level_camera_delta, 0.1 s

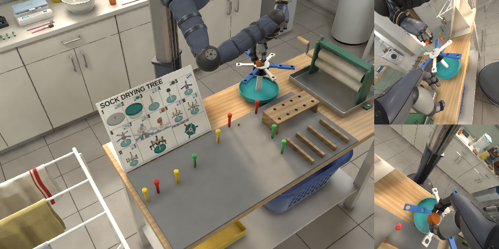R 264 899 1264, 15 96 -24, -50 28 82, 23, tips 15 26 124, 24 64 126, 6 64 125, -10 42 56, -22 41 51. L 376 923 1525, 0 100 0, 22 0 98, 35, tips 15 -22 124, 23 -72 125, 6 -72 125, -10 -40 66, -21 -39 60. Base. Camera 1984, -4 71 71, 100 5 0

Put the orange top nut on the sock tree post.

R513495548498469499485t501519495i499489497m500490496r500500500l501500501 L500500500500500500500t500500500i500500500m500500500r500500500l500500500 B500500500
